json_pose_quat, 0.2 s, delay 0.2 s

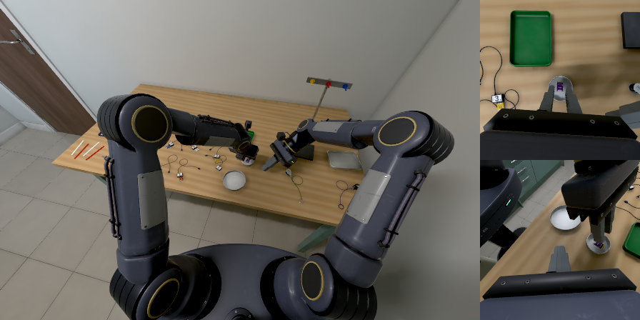R 465 -96 64, -27 67 -69, 92 38 0, 0. L 538 -20 53, 38 -17 -91, -39 -92 0, 22. Camera 48 1 652, 61 1 -79, 2 -100 0
{"right": {"position": [0.465, -0.096, 0.064], "rotation": [0.325, -0.511, -0.765, -0.218], "gripper": 0.000}, "left": {"position": [0.538, -0.020, 0.053], "rotation": [0.044, 0.957, -0.196, 0.210], "gripper": 0.022}}

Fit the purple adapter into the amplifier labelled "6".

{"right": {"position": [0.465, -0.095, 0.064]}, "left": {"position": [0.539, -0.020, 0.049]}}
